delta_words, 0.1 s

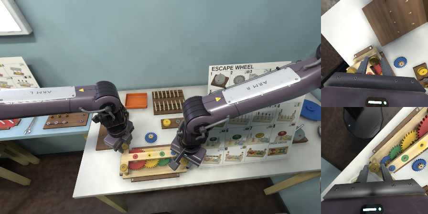R 94 572 220, 0 100 -1, -84 0 55, 37. L -150 572 282, 0 100 0, 48 0 88, 37. Base. Head -6 49. Camera 668, 0 75 66, 100 0 0

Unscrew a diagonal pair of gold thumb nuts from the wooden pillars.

R right 1 down 1 near 1 cw 28 open 5 L right 1 near 1 cw 28 open 5 B500500500
